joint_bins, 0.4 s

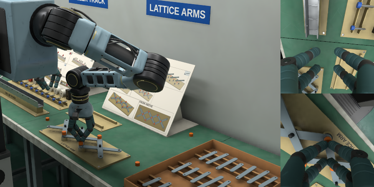R joints 60 33 -110 130 43 -79 -29, 229 -60 61, 4 5 -100, -70 72 1, 0, tips 19 -6 132, 19 9 132, -19 7 132, -19 -7 132. L joints 76 93 -103 127 -100 63 39, 328 335 131, 2 -14 -99, 100 9 0, 23, tips 19 20 131, 19 -20 131, -19 -20 132, -19 20 131. Torso joints 792. Base. Camera -491 -1167 662, 63 70 -32, 74 -67 1

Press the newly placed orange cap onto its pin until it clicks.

126 127 127 124 126 130 127 1 128 131 126 128 125 125 128 120 125 128 135 125 128 128 128 128 128 128 128 53 128 128 128 128 128 128 128 128 128 128 128 128 128 128 128 128
